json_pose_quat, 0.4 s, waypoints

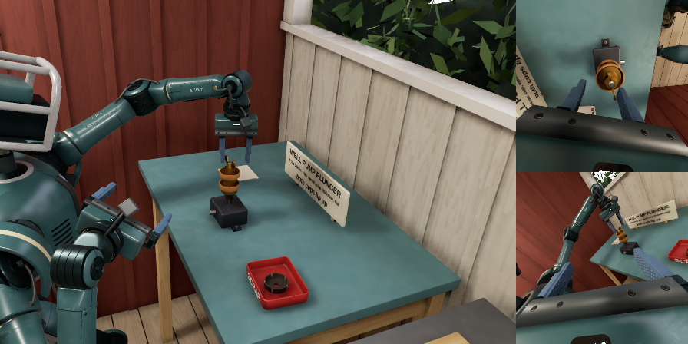R 297 -172 274, 41 91 -7, 83 -40 -38, 110. L 545 185 188, 0 0 -100, -99 12 0, 57. Base. Camera 338 -958 748, 21 86 -46, 98 -21 5
{"right": {"position": [0.297, -0.172, 0.274], "rotation": [0.474, -0.679, -0.272, -0.490], "gripper": 0.110}, "left": {"position": [0.545, 0.185, 0.188], "rotation": [0.002, -0.662, 0.749, 0.000], "gripper": 0.057}, "base": [0.000, 0.000, 0.000]}

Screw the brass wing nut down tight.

{"right": {"position": [0.297, -0.172, 0.273]}, "left": {"position": [0.530, 0.176, 0.184], "rotation": [0.000, -0.626, 0.780, -0.001], "gripper": 0.032}}
